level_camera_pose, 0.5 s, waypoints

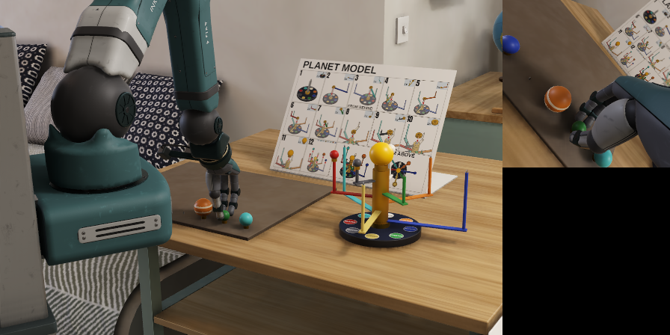R -70 518 1436, 0 100 0, 40 0 92, 14, tips 16 31 125, 24 60 125, 6 60 125. Base. Camera 1372, -1 29 96, 100 3 0
R483629609500600500540500592014t500500500i500500500m500500500 B500500500

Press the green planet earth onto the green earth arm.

R483629609500600500540500592000t500505498i500499500m500498499
